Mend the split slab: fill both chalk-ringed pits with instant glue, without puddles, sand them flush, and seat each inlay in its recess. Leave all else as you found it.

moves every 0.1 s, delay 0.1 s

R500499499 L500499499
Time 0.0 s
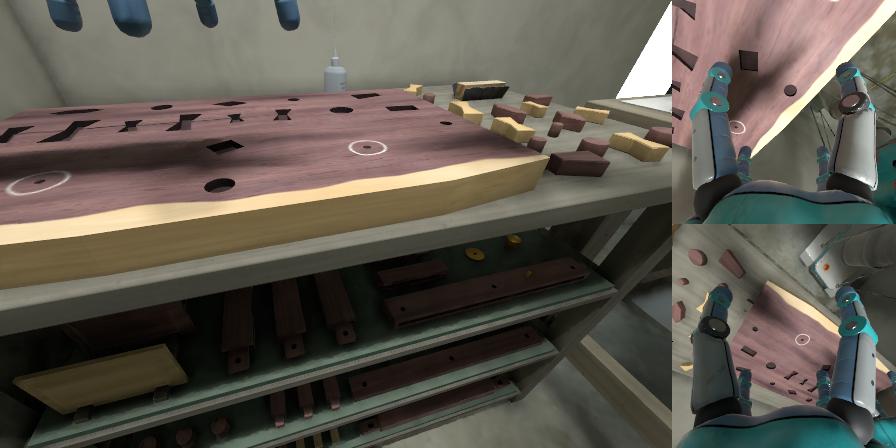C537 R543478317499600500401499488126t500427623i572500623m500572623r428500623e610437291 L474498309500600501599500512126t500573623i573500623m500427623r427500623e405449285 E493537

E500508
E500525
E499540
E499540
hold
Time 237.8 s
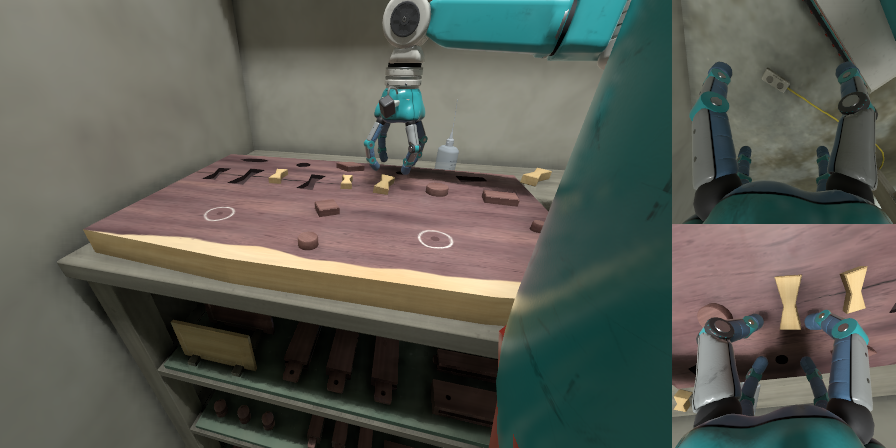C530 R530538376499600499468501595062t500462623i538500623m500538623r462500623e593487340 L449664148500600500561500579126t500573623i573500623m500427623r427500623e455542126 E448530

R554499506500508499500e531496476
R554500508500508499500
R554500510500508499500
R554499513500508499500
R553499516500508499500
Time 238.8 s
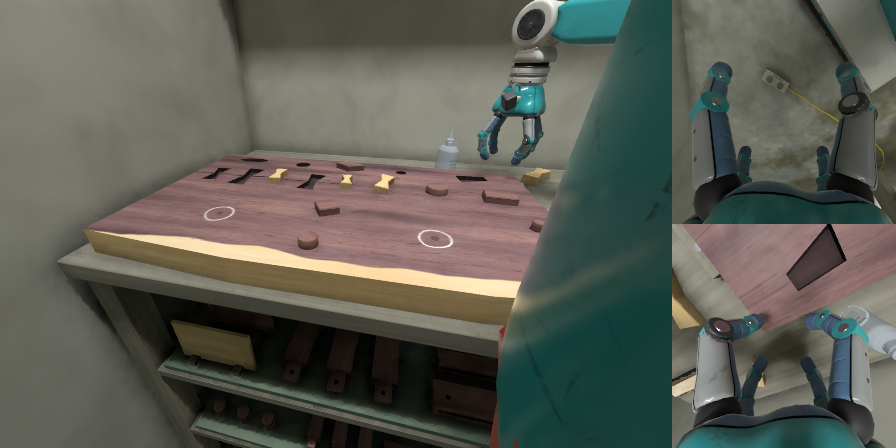C530 R589538390499600499498501600062t500462623i538500623m500538623r462500623e614484323 L448664149500600501561500579126t500573623i573500623m500427623r427500623e455542126 E448530

R549499522501508499500
R546505521501507499500
R540512518500507499500
R526519512
R512522506
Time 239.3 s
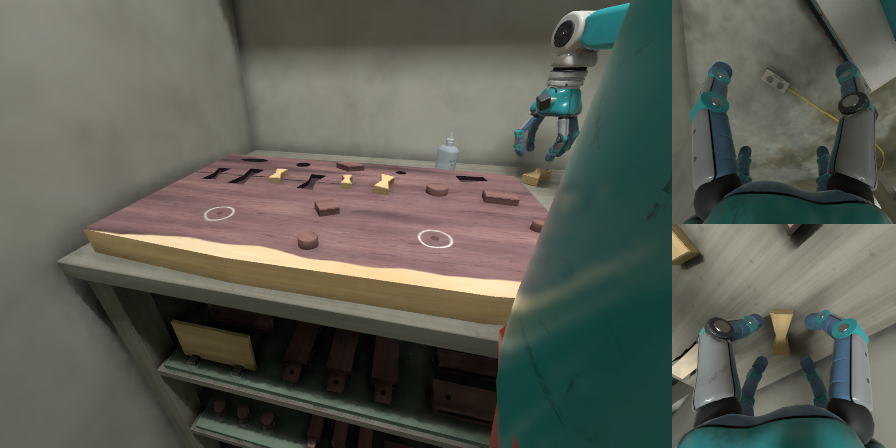C530 R614541401500600500513500599062t500462623i538500623m500538623r462500623e608484330 L448664149500600501561500579126t500573623i573500623m500427623r427500623e455542126 E448530

R504515502
R501504500501500500500
hold
hold
hold
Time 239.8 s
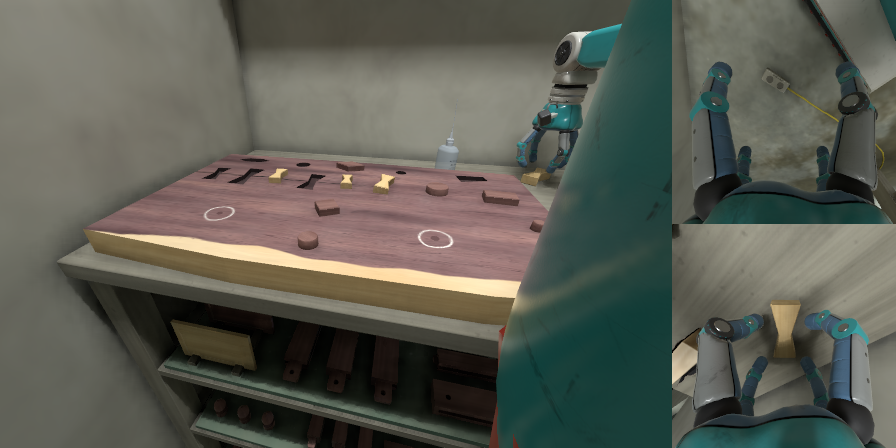C530 R617548403500600500513500599062t500462623i538500623m500538623r462500623e605487332 L448664149500600501561500579126t500573623i573500623m500427623r427500623e455542126 E448530

R499506501500501500500t500504500i496500500m500496500r504500500
R499512501t500505500
R500513501i495500500m500496500r504500500
R500511500t500505500i496500500m500496500r504500500
R500506500500500500500t500505500i496500500m500496500r504500500
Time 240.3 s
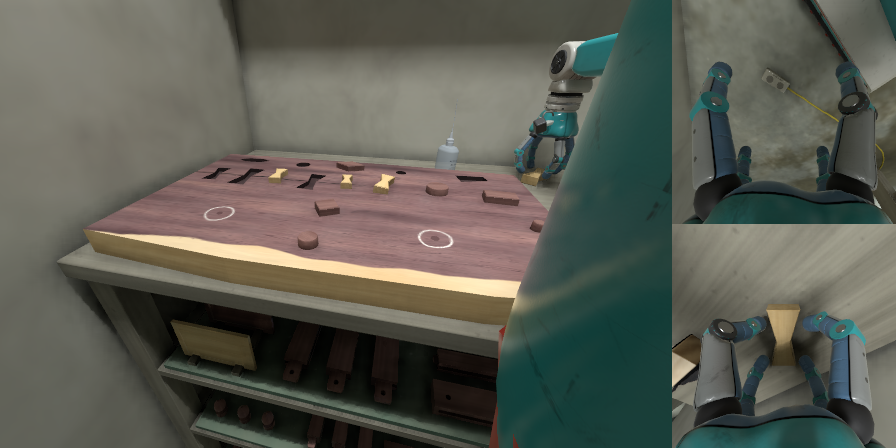C530 R617552403500600500514500599055t500467623i535500623m500535623r466500623e603490333 L448664148500600500561500579126t500573623i573500623m500427623r427500623e455542126 E448530

Rt500505500i496500500m500496500r504500500
Rt500505500i496500500m500496500r504500500
Rt500505500i496500500m500496500r504500500
Rt500505500i496500500m500496500r504500500
Rt500505500i496500500m500496500r504500500
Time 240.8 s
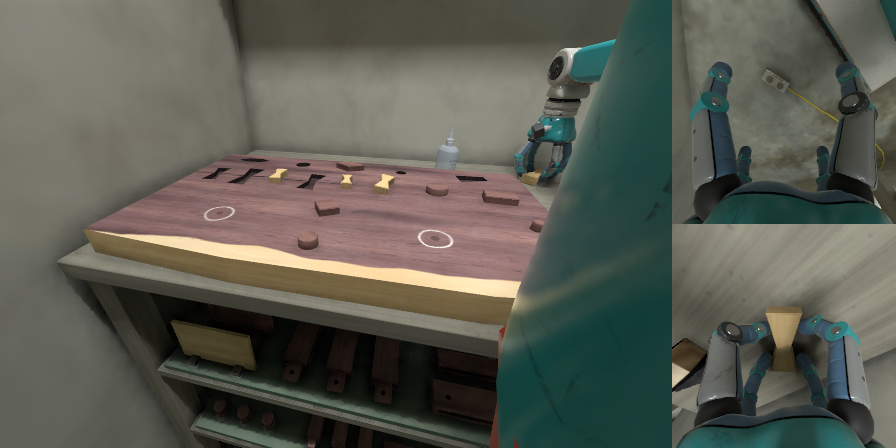C530 R617554403500600500514500599042t500474623i529500623m500530623r471500623e602491333 L448664148500600500561500579126t500573623i573500623m500427623r427500623e455542126 E448530

Rt500505500i496500500m500496500r504500500
Rt500499500i501500500m500496500r504500500
Rm500496501r504500501
Rm500501501r504500501
Rt500504499i495500499m500498499r502500499
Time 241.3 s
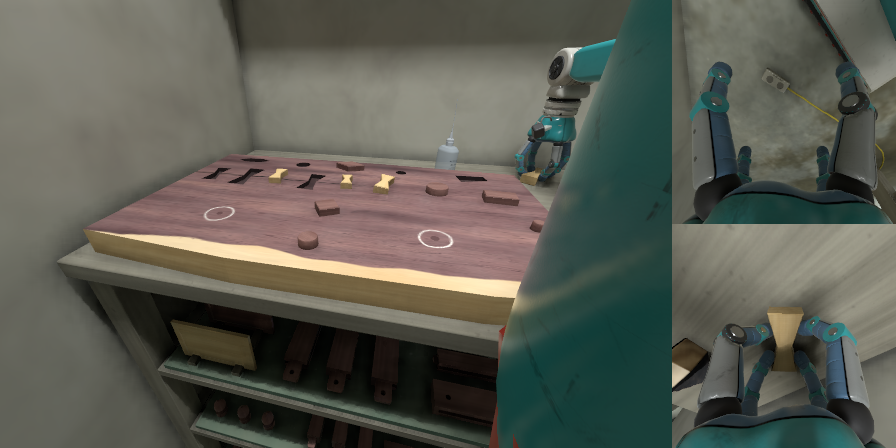C530 R617554403500600500514500599036t500476623i528500623m500525623r476500623e602491333 L448664148500600500561500579126t500573623i573500623m500427623r427500623e455542126 E448530

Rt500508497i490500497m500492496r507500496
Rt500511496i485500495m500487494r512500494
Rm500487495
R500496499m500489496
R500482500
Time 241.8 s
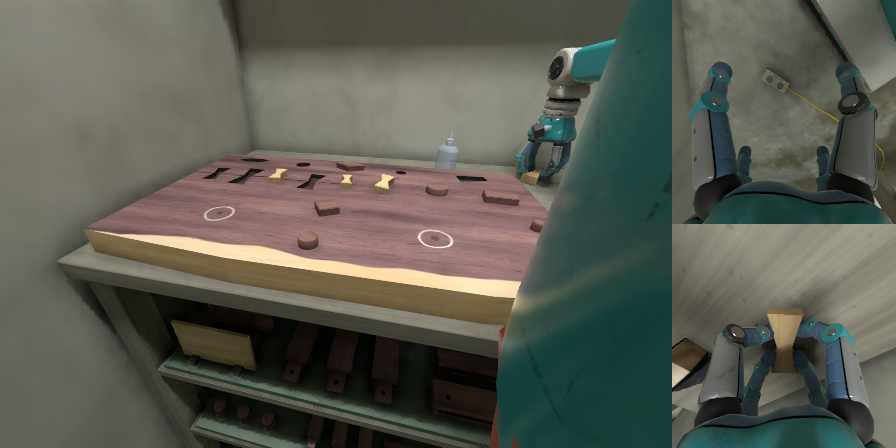C530 R617554403500600500514500599030t500479622i525500622m500522622r479500622e602491333 L448664148500600500561500579126t500573623i573500623m500427623r427500623e455542126 E448530

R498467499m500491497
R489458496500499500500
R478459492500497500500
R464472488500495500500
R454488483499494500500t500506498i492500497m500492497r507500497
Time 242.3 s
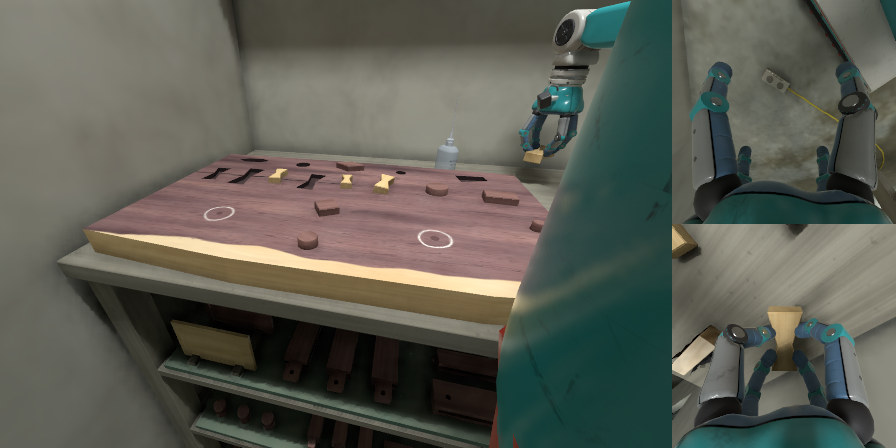C530 R612538402500600500512500599023t500482621i520500621m500519621r483500621e609483329 L448664148500600500561500579126t500573623i573500623m500427623r427500623e455542126 E448530

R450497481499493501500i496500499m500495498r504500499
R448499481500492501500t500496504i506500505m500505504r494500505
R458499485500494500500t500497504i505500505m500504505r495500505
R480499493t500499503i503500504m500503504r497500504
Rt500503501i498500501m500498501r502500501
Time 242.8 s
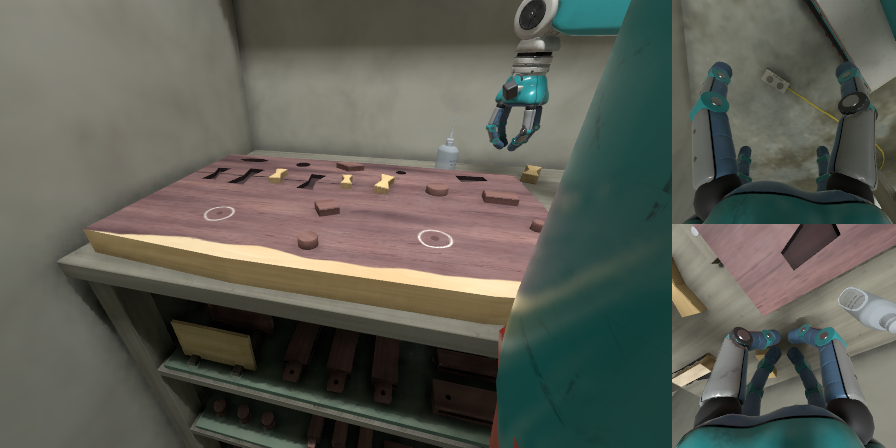C530 R587534392501600500500500600018t500485622i517500622m500516622r485500622e613484325 L448664149500600501561500579126t500573623i573500623m500427623r427500623e455542126 E448530

Rt500505500i496500500m500496500r504500500
R500499500500500500500t500495500i503500500m500504500r495500500
Rt500484500i513500500m500514500r485500500
Rt500477500i521500500m500522500r477500500
Rt500476500i524500500m500524500r475500500
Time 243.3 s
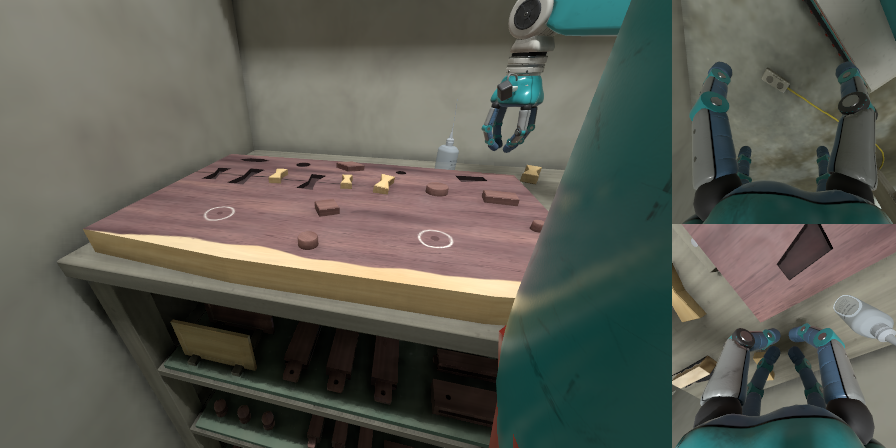C530 R586534392501600500500500600023t500482623i519500623m500518623r482500623e612484325 L448664148500600500561500579126t500573623i573500623m500427623r427500623e455542126 E448530

hold
Rr490500500
hold
hold
hold
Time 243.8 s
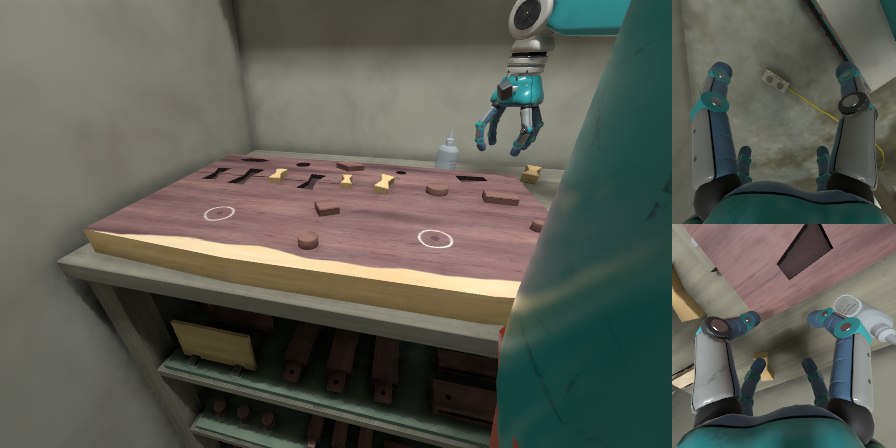C530 R586534392501600500500500600070t500458623i542500623m500542623r458500623e612484325 L448664148500600500561500579126t500573623i573500623m500427623r427500623e455542126 E448530

hold
R513499506500498500500t500501500i498500500m500498500r502500500
R528499513500497500500t500505499i493500499m500493499r507500499
R539498518500496500500t500503500i497500500m500497500r503500500
R545498521500494500500t500503500i496500500m500497500r504500500
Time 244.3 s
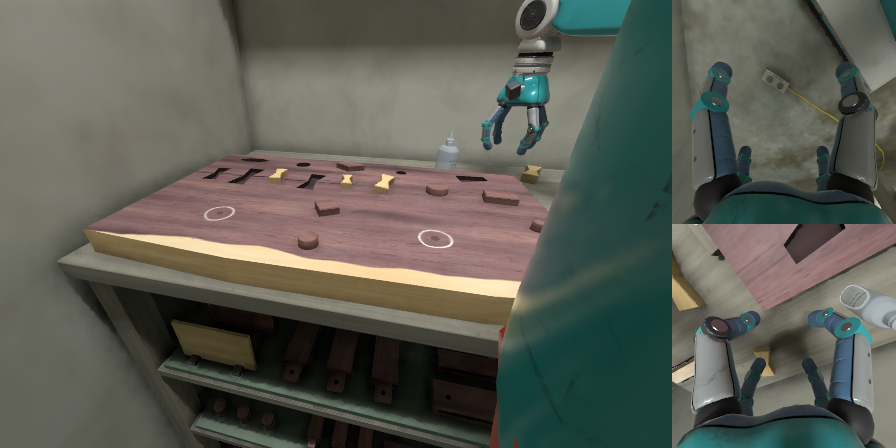C530 R592534395501600500497500600068t500459623i541500623m500540623r460500623e612483325 L448664148500600500561500579126t500573623i573500623m500427623r427500623e455542126 E448530

R546500523500494500500t500506499i492500499m500492499r508500499
R544503522500495500500t500502500i497500500m500497500r503500500
R533512516500496500500t500500501i501500500m500501500r499500500
R521523510t500498501r496500501
R511527506m500503501
